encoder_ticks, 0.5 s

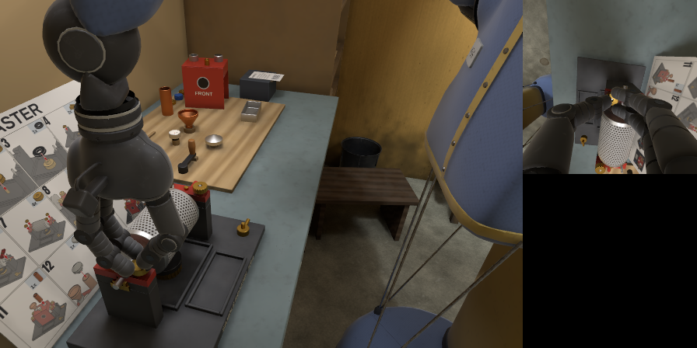R joints 121 -18 -113 86 -58 31 -162, 620 378 952, 1 0 -100, 100 -2 1, 0, tips 0 -8 173, 15 11 177, -15 15 177. Torso joints 606. Camera 420 673 1293, 13 -83 -55, -98 -18 3
3426,1841,760,3021,1382,2402,203,0,0,-8,173,15,11,177,-15,15,177,606

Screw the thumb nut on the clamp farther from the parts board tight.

3358,1855,833,2997,1265,2344,716,0,0,5,167,15,-2,171,-15,1,171,605
